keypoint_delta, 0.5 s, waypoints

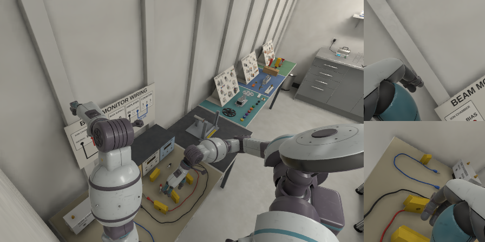R 46 1026 613, -2 100 3, -81 0 -59, 52, tips 22 22 153, 30 94 154, 6 94 155. L -293 503 541, -39 85 36, 63 53 -57, 119, tips 21 14 152, 30 -130 154, 6 -130 154. Base. Camera 1113, 5 64 77, 100 -9 0

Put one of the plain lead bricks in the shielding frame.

R502503499490501502501500503t500503500i500497500m500497500 L500500500t500500500 B500500500
